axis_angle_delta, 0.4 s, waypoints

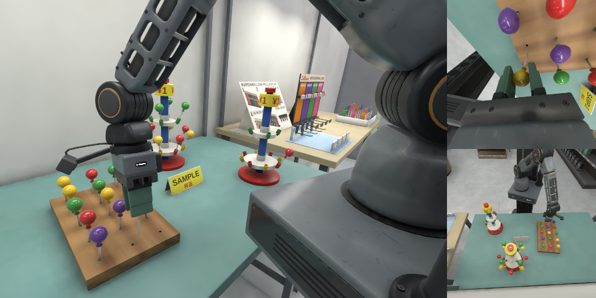R 325 338 108, -21 -3 -98, 97 11 -21, 27. Base. Camera -72 400 365, 81 -49 -34, -49 -87 7

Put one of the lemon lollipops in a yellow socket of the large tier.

position: 3.5 -15.6 2.3; rotation: -0.40 -0.33 0.85 20.7; gripper: 2.2
base: 0.0 0.0 0.0
